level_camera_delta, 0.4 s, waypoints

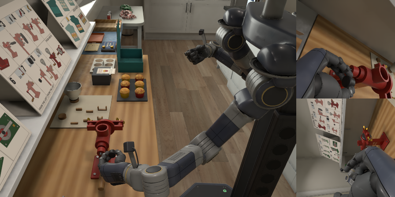R 221 396 1028, -10 -48 -87, -90 41 -12, 29, tips 15 16 124, 15 77 125, 7 43 74, -10 40 66, -21 39 60. L -104 592 578, -12 29 95, 92 -34 22, 14, tips 15 -32 124, 24 -61 125, 6 -62 125, -10 -43 56, -22 -42 51. Base. Camera 781, 1 54 84, 100 -2 0

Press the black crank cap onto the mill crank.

R500500499500500500499t500499500i500500500m500500499r500500499l500500500 L458525479534505492486t503475490i498513495m499511496r500500499l501501500 B500501500
